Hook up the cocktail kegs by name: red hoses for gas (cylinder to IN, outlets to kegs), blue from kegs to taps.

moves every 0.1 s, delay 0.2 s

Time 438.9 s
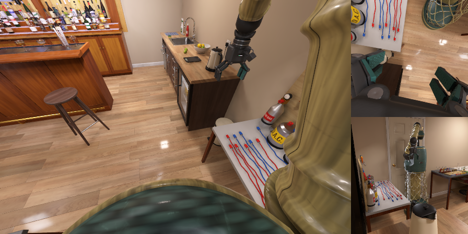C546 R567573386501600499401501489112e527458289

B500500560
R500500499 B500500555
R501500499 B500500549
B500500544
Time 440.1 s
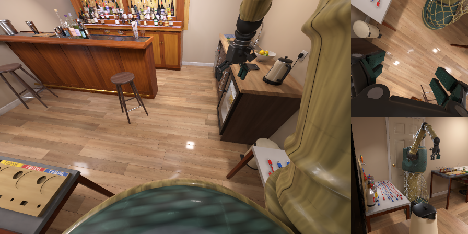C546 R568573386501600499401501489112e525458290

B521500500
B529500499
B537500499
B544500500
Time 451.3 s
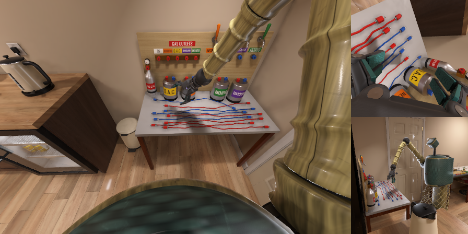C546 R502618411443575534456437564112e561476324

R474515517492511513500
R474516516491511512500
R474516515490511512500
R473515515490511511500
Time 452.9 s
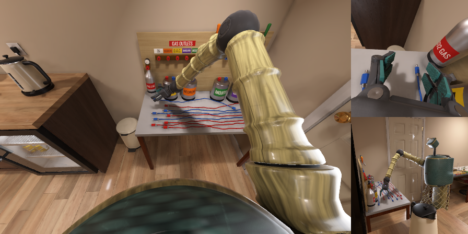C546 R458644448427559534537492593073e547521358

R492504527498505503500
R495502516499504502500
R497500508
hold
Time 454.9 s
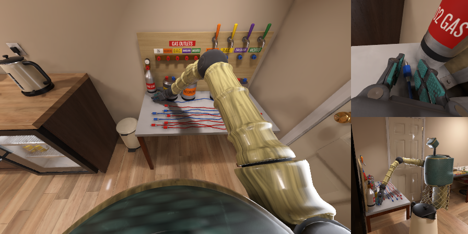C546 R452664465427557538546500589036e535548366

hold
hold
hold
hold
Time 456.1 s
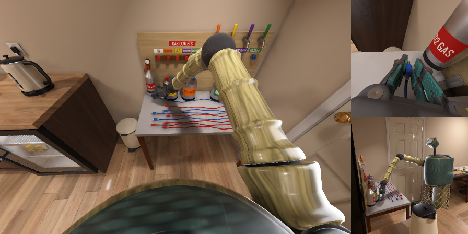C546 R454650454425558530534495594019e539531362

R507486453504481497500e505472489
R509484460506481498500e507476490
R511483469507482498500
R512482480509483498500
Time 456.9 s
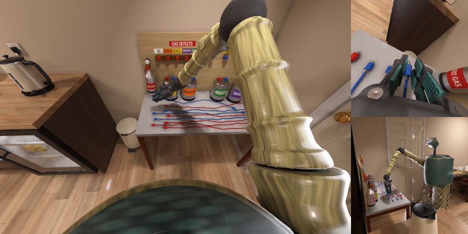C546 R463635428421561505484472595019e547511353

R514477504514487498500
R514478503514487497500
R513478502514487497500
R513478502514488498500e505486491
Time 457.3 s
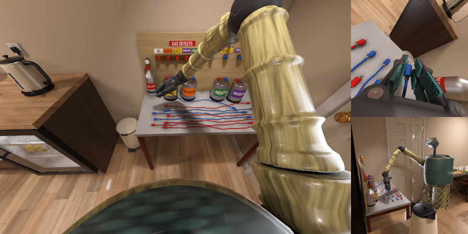C546 R468626429422562502467456584019e550507351

R513479503514488497500e506486491
R513479503514488497500e507487491
R512479503514488497500
R512480504515489496500
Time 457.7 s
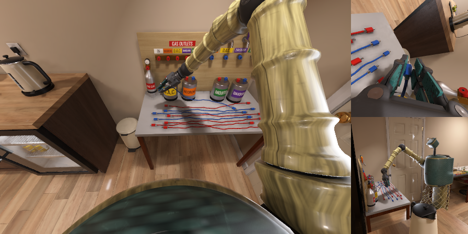C546 R475616431424566501449441562019e554500346

R512481505515489496500
R511482507515489495500
R511485509515490495500
R511487511515490494500
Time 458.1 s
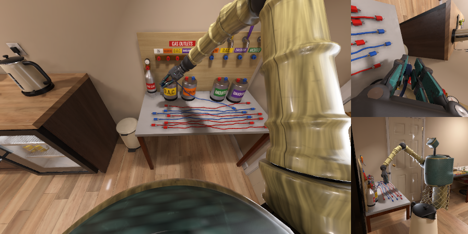C546 R480608433427569503438433541019e557496343

R511487513515491494500
R510488515515491493500
R510491516515491493500
R509493518515491492500
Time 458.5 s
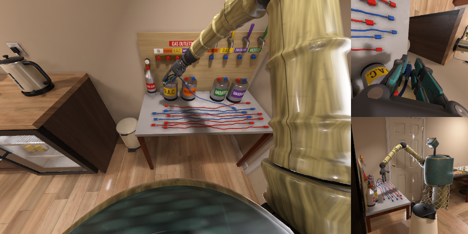C546 R485602439434574509427433512019e558492340

R509494521515492492500
R509496523515493491500
R509497524515493491500
R509498525514493490500
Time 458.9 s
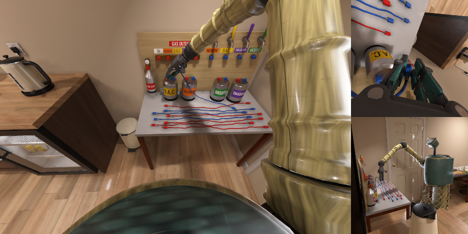C546 R489600446440578517420441491019e557491340

R509498525514493490500
R508498525515493490500
R508498526515494489500e486503502
R509498526514494488500e484503502
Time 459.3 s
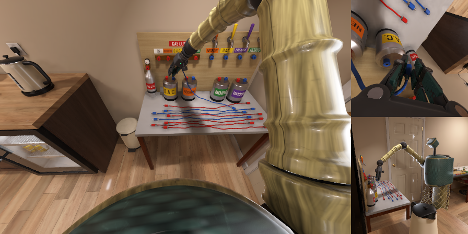C546 R493599458449581527415457470019e553493341

R508498526514494488500e485504503
R508501523513495489500e487505504
R507505520511495490500e487507504
R504512512506497492500e489509505
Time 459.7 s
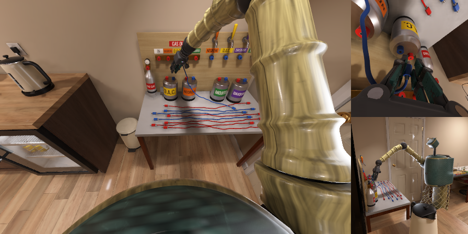C546 R497598469459582540413479455019e548495343

R502516506503498494500e491508505
R500511502
hold
R500500499
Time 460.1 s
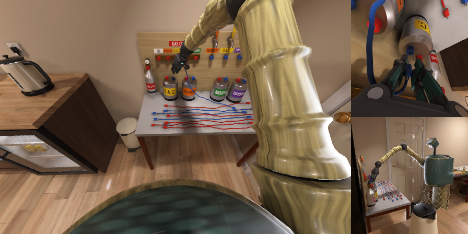C546 R498603474466583545414492449019e543498345

hold
R500501500
R500506500501500499500
R499511499
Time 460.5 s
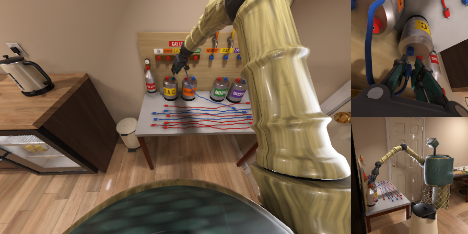C546 R498604474466583545414492449019e543499345

R498514500501500498500
R499513500
R499510500501500499500
R500507500
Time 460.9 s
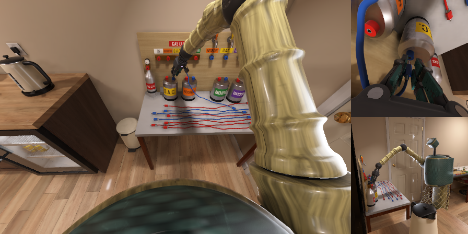C546 R498609474468583546414495449019e542500346

R500506500
R500507499
R500508499
R500510499499500500500
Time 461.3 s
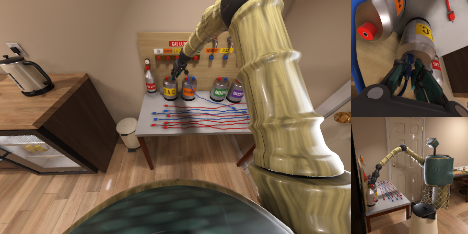C546 R498612474468582547414496449019e542502347

R500509499
hold
R500505499498500499500
hold
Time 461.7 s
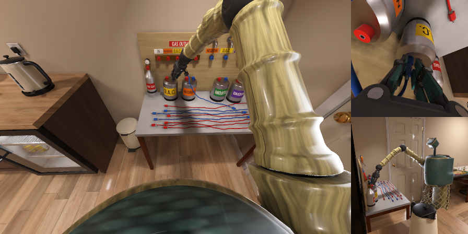C546 R498614474467582547414495449019e543503348

hold
R500512499497500499500
R501519498
R501525498496499498500
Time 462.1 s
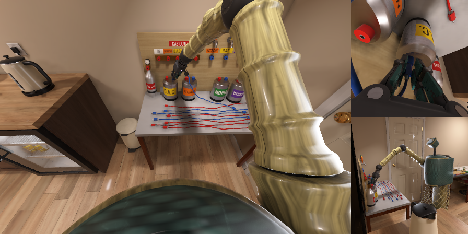C546 R498614474467582547414495449019e543504349

R501530497494499498500
R500530497
R500528497
R500522498494500498500
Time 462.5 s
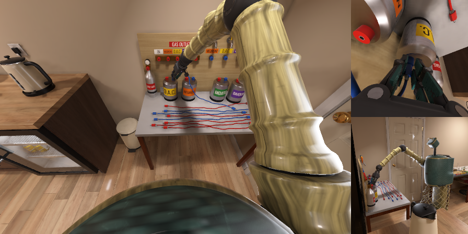C546 R498615475467581548414495449019e545505350

R499515499495500498500
R499509500497500498500
R499504500498500498500
R499503500
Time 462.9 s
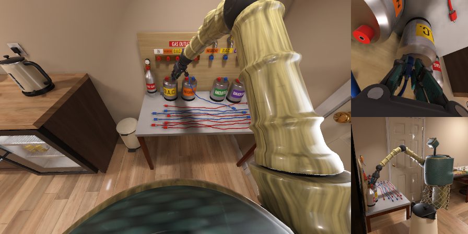C546 R498615474467581548414495449019e544504349

hold
hold
R500511499498500500500
R500519498496500499500
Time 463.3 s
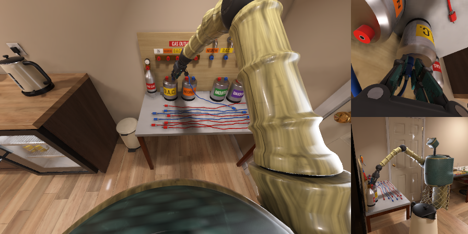C546 R498614474468582547414496449019e543504349

R500526497495499499500
R500531497493499499500
R501530496
R501529497
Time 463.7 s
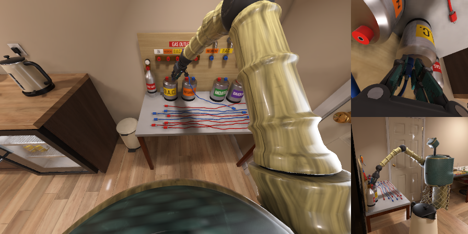C546 R498616475467582547414495449019e543505350

R500522497495500498500
R500514498496500498500
R500507499497500499500
R500501500498500499500
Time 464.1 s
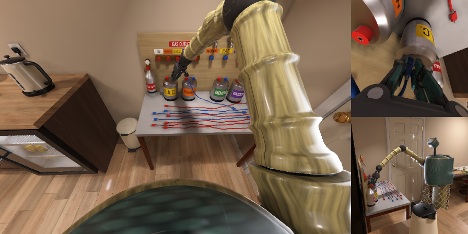C546 R498616475467581548414496449019e544505350

R500500500499500499500
hold
hold
R500500500500500500515
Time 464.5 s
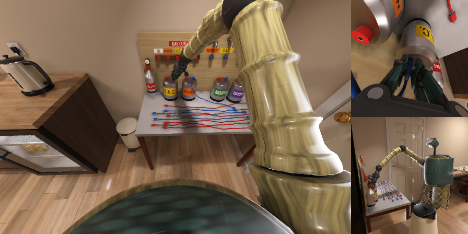C546 R498615474468582547414495449019e543504349

hold
hold
R498500499
R499498498
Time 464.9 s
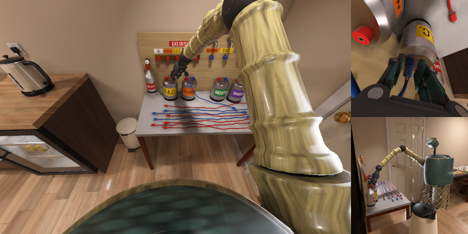C546 R498615474468582547414495449034e543504349

R503491494
R507484488499501500500
R507480479496504504500
R504481473493508508500e508476483
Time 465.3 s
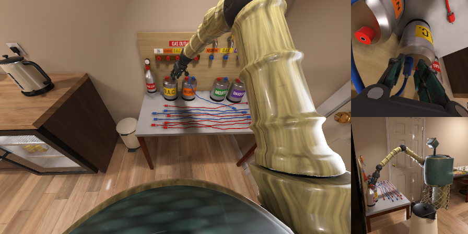C546 R499613472468582547414495449034e544502347

R500487473491510510500e506480485
R496493475489511511500e507486489
R496496476488511511500e509489491
R497496476488511511500e509490491
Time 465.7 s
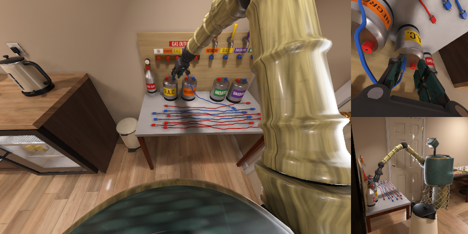C546 R500606460463583542410477464034e548491340

R496495476489511511500e508490491
R495496476488511511500e508490492
R495496477488510511500e509491493
R496497478488510511500e509493493
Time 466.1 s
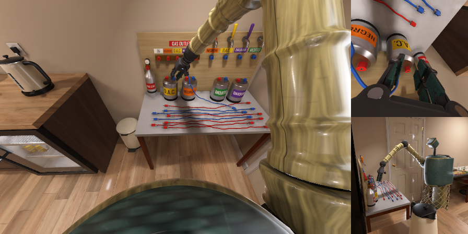C546 R498604450456583534410458485034e551487336

R496499479487510510500
R495501481487510510500
R494504483487510509500
R495507484487510509500
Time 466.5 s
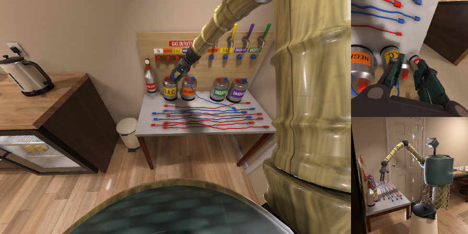C546 R496603440448581527418444508034e555484333

R495509487486510509500
R494512489486510509500
R494515491486510508500
R494517492486510508500
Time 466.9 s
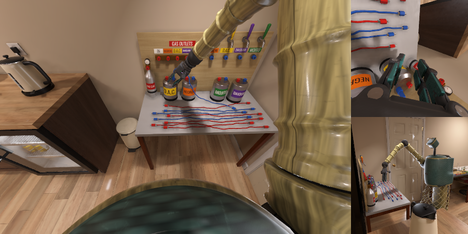C546 R494607434441578520429438533034e557486335

R493519494486510507500
R493521496485510507500
R493522497485511507500
R494522497485510506500
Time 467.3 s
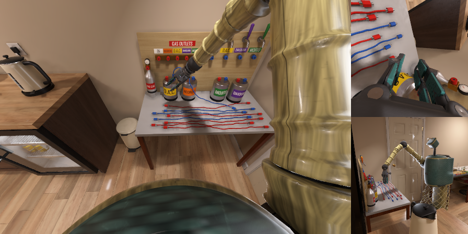C546 R491616432435575513443441557034e557492340

R494522496485510506500
R493522497485510506500e495517513
R493523497485510506500
R493523497485510506500
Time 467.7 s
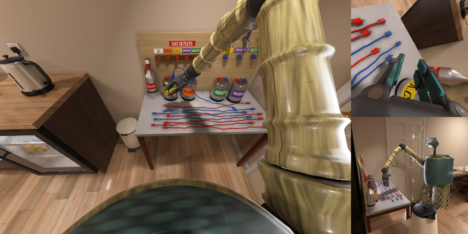C546 R488625430430571507459452577034e555499346

R494522497485510505500
R494522497485510505500
R493523499485510505500
R493523502484510505508
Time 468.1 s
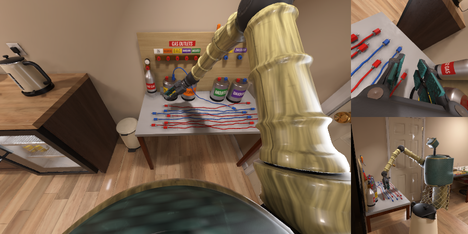C546 R485635429425566502475468591034e554508352

R493524508485511505500
R493524516486511505516e493529514
R494523523488511504500
R495520528491511504506
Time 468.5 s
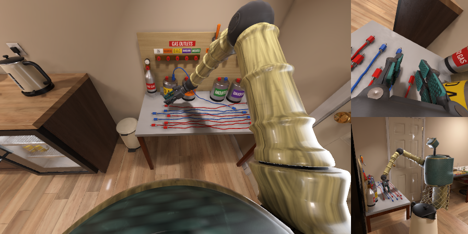C546 R482644432421561500490487599046e553516356

R497514525495508503500
R498509518497506502500
R499503510
R499500503
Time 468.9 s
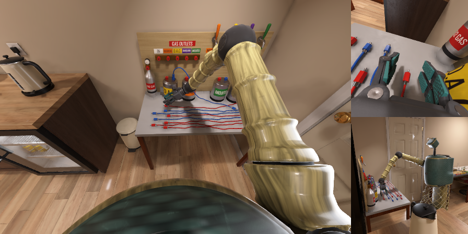C546 R480652442418558503503499600060e551529362

hold
hold
R499509499500501500470
R498518498
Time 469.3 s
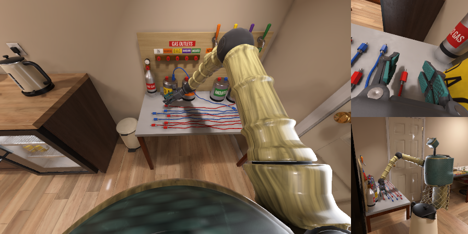C546 R480653444418557504505500600060e551532363

R499521498500501500500
R499517499500501500500
R500515499
R500512500e496509502
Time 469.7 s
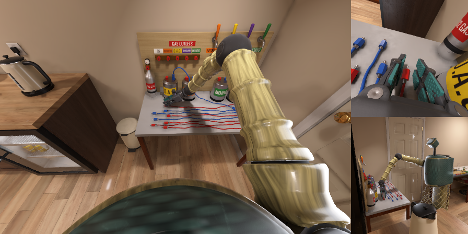C546 R480660443418557505507500600030e551536364

R500507500e495504501
Re498501500
R499500500500500499470
R500500500
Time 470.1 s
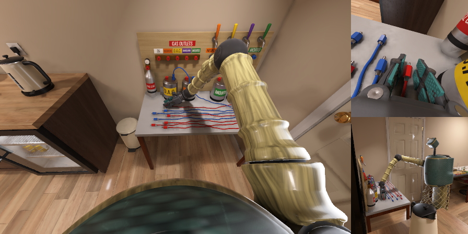C546 R480664443418557506507500600030e550540365

R500500500500500500500
hold
R500498500
R500488499
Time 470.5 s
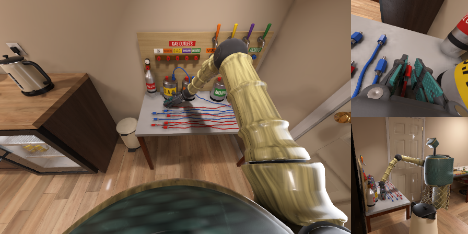C546 R480664443418558505507500600019e550539365

R500476497501499500500
R503466489503495499500
R506463479505490499500
R510466473507486498500
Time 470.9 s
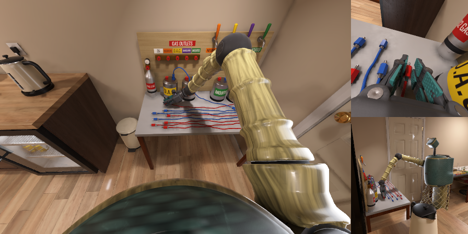C546 R480655441419558504504498600019e551531363

R512472472508484497500
R513475478509484497500e502473488
R514477485511484498500e501477489
R514477493512485498500e503481490
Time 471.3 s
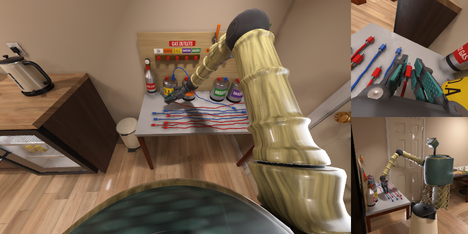C546 R484643431420560496486488598019e554520358

R514477498513486497500e505483491
R515477501513486497500e505483490
R514478502514487497500
R514478503514488497500
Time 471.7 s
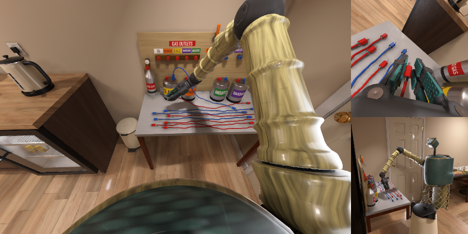C546 R491634429424564490465471589019e555511354

R514478503514488497500
R514477503514488497500
R513478503515488497500
R513478503515489497500
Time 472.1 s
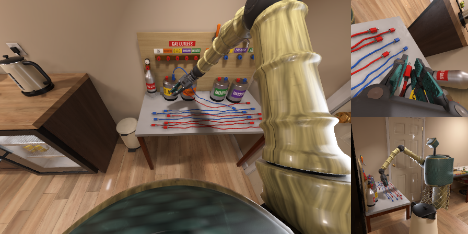C546 R497624430429569491448456573019e558504349

R513478503514489496500
R514479504514489496500
R513480505515489496500
R513482506515490496500
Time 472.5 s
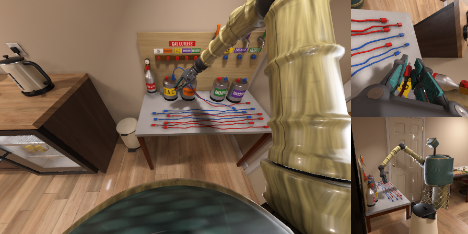C546 R503614432433574495434445551019e562497344

R512483508515490495500e503487489
R512485510515490495500e501490491
R511487512516490495500
R511490514516491494500
